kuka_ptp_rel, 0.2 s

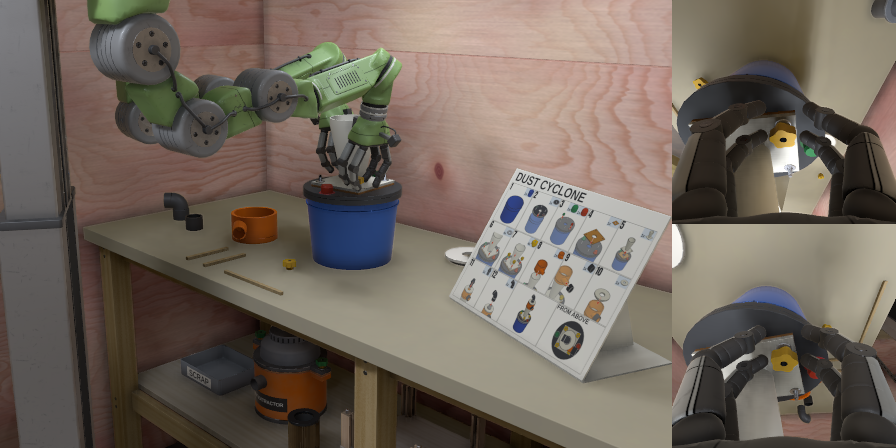R joints -30 36 57 10 57 -127 -131, 554 131 210, -10 18 -98, -88 -47 0, 37, tips 18 -26 147, 18 27 147, -18 27 146, -18 -27 146. L joints 20 1 89 19 62 -135 -116, 555 315 209, 11 -17 -98, 86 51 1, 38, tips 18 27 146, 18 -27 146, -18 -27 147, -18 27 147. Torso joints 716. Base. Camera 109 -1577 594, 21 94 -27, 98 -22 0

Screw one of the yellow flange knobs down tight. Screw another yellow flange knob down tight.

R: PTP_REL {A1 0.26, A2 0.98, A3 0.21, A4 -1.84, A5 0.19, A6 0.52, A7 -1.10}
R: GRIP(23.4)
R: SET_thumb({thumb_x 0.0, thumb_y -1.7, thumb_z -1.0})
R: SET_index({index_x 0.0, index_y 0.3, index_z -1.0})
R: SET_middle({middle_x 0.0, middle_y 0.5, middle_z -1.0})
R: SET_ring({ring_x 0.0, ring_y -0.5, ring_z -1.0})
L: PTP_REL {A1 -0.20, A2 -0.58, A3 -0.45, A4 2.02, A5 0.53, A6 -1.05, A7 1.62}
L: GRIP(27.9)
L: SET_thumb({thumb_x 0.0, thumb_y 3.5, thumb_z -1.0})
L: SET_index({index_x 0.0, index_y -2.9, index_z -1.0})
L: SET_middle({middle_x 0.0, middle_y -1.5, middle_z -1.0})
L: SET_ring({ring_x 0.0, ring_y 2.3, ring_z -1.0})
SET_torso({t1 -2.2})
